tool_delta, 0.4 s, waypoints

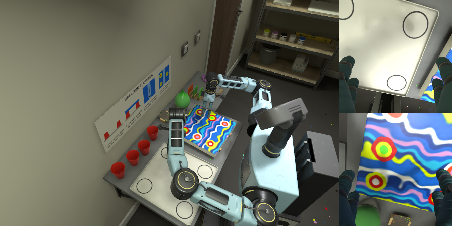R 233 935 959, 0 100 0, -30 0 -96, 112, tips 19 -66 131, 19 66 131, -19 66 131, -19 -66 131. L 26 898 652, 0 100 0, 30 0 95, 112, tips 19 66 131, 19 -66 131, -19 -66 131, -19 66 131. Base. Camera 1095, 0 71 70, 100 1 0

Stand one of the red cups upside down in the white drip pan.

R498502500500500500500 L502497501500500500500 B531538405
